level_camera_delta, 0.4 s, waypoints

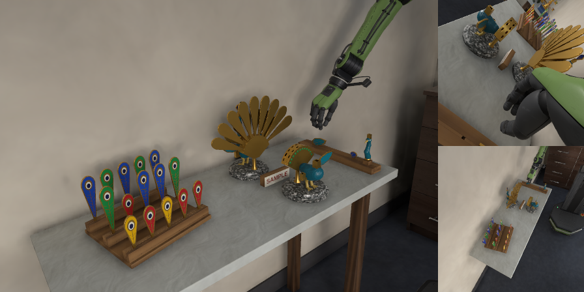R 345 407 1182, -7 97 22, -83 6 -56, 17, tips 15 31 125, 23 63 126, 7 63 126, -10 40 66. Base. Camera 1317, -2 37 93, 100 6 0

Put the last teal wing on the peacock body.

R514549548508493511499t499500500i500500500m500500500r500500500 B500500500
